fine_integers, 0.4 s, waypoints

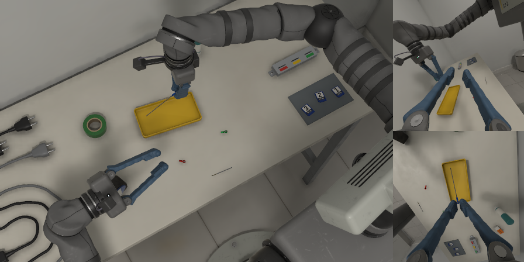R 546 31 133, -3 -1 -100, 96 -29 -3, 6. L 410 193 175, 0 -100 -1, -78 0 -62, 22. Camera 38 414 1388, 29 -26 -92, -59 -80 4
54635,3098,13308,-25080,-18699,417,637,40976,19277,17548,8212,-16910,16772,2200

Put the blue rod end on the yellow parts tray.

55499,3590,10656,-25578,-18798,663,0,40975,20900,17954,9026,-16008,15987,2200
